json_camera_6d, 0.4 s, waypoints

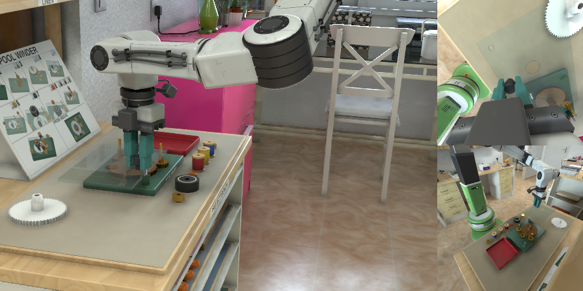R -161 32 1244, -3 95 32, -88 -17 44, 23. Base. Camera 554, 3 -95 -32
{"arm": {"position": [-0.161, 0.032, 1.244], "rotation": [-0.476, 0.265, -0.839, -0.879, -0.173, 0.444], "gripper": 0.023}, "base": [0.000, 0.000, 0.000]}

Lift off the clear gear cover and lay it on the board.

{"arm": {"position": [-0.169, 0.104, 1.197], "rotation": [-0.474, 0.262, -0.841, -0.880, -0.176, 0.441], "gripper": 0.000}, "base": [0.000, 0.000, 0.000]}
